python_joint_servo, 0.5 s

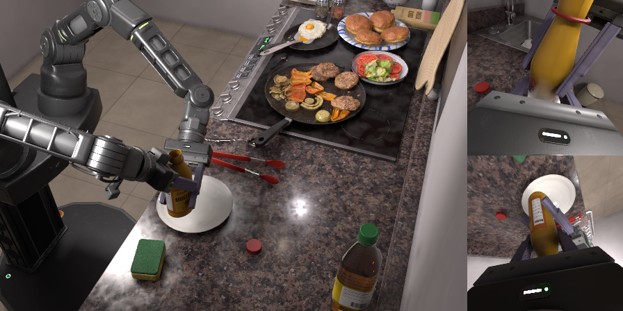R joints 24 27 26 84 9 58 -76, 616 -144 178, 25 61 -75, -92 38 1, 55. L joints -30 50 -20 82 74 52 67, 614 -171 125, 15 -86 -48, -98 -17 0, 58. Torso joints 572. Camera 1041 -872 1065, -27 66 -70, 93 37 -1
right.servo_j([0.414, 0.466, 0.451, 1.460, 0.156, 1.012, -1.323])
right.gripper.move(0.055)
left.servo_j([-0.523, 0.873, -0.357, 1.426, 1.285, 0.908, 1.177])
left.gripper.move(0.058)
torso.move(0.572)

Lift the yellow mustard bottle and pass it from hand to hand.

right.servo_j([0.413, 0.464, 0.452, 1.465, 0.155, 1.004, -1.326])
right.gripper.move(0.070)
left.servo_j([-0.522, 0.872, -0.355, 1.430, 1.288, 0.907, 1.169])
left.gripper.move(0.054)
